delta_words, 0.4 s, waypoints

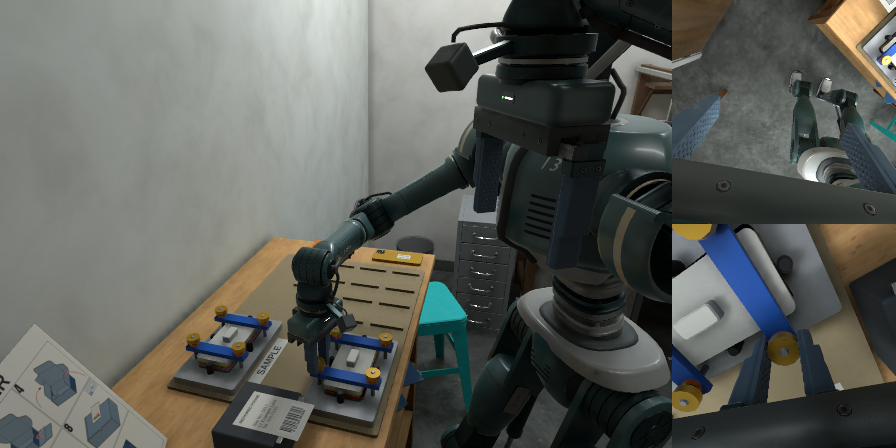R -51 573 687, -1 100 0, -58 -1 -82, 25. L 155 154 360, 0 100 0, -18 0 98, 110. Base. Camera 649, -1 39 92, 100 3 0

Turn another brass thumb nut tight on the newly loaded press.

R left 1 down 6 near 1 cw 10 close 6 L right 0 B500500500
